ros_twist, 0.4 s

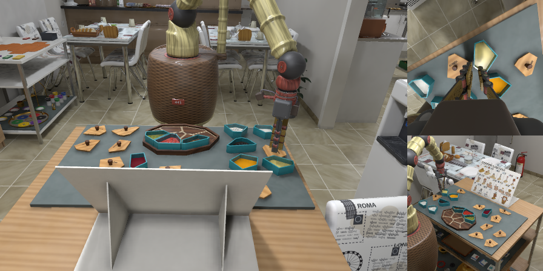R 618 400 89, 0 -2 -100, 95 -33 0, 15. Base. Camera 1496 195 599, -87 -4 -48, -7 100 3

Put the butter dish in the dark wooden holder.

twist: {linear: {x: 0.013, y: 0.049, z: -0.031}, angular: {x: 0.00, y: 0.01, z: -0.17}}
gripper: {position: 0.015}
cmd_vel: {linear: {x: 0.000, y: 0.000}, angular: {z: 0.000}}
